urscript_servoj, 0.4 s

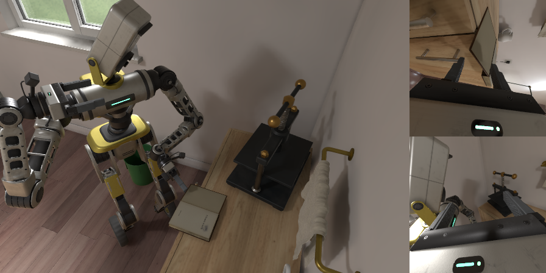R joints 64 35 2 124 -59 77 3, 279 -113 1314, 1 100 -7, 100 -1 1, 110. L joints 7 29 -66 119 -51 -79 -29, 390 103 809, 94 11 -34, 35 -29 89, 59. Torso joints 388. Camera 977 -226 1731, -59 43 -68, 58 81 1
servoj([1.1109, 0.6145, 0.0427, 2.1607, -1.0270, 1.3488, 0.0553]) # right
rq_move(0) # right
servoj([0.1177, 0.5014, -1.1531, 2.0819, -0.8923, -1.3736, -0.4996]) # left
rq_move(118) # left
set_torso([0.388])

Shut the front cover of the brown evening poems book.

servoj([0.1977, 0.5425, -1.1385, 2.1021, -0.7953, -1.3785, -0.6967]) # left
rq_move(125) # left
